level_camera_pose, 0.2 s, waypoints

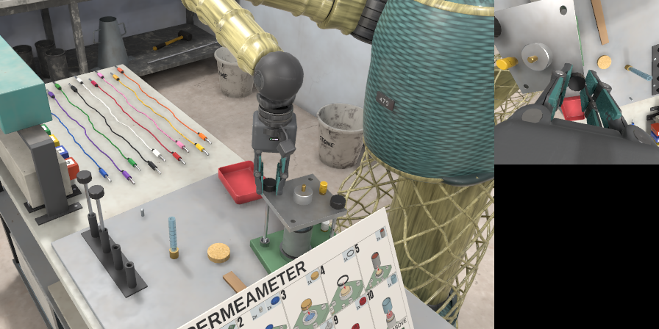R 69 625 804, 0 100 -1, -100 0 2, 26. Base. Camera 840, 2 59 81, 100 -4 0
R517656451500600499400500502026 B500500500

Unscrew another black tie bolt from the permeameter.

R517657451499600500400499502021
